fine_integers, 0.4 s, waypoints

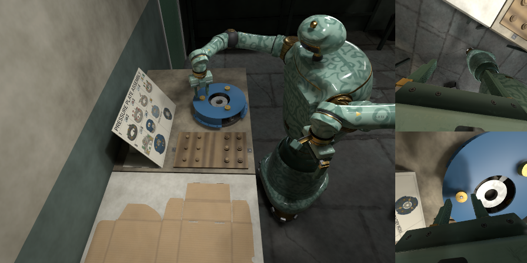R 569 -181 107, 0 0 -100, -100 -10 0, 46. L 284 378 221, 0 0 -100, 0 -100 0, 110. Base. Camera 661 785 925, -3 -66 -75, -99 14 -8
56883,-18055,10726,23284,-21087,33,4555,28444,37849,22052,31415,15,7,11000,0,0,0

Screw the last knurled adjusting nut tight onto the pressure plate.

56817,-18043,8437,23299,-21104,51,4554,28450,37841,22047,31417,15,13,11000,4,4,4
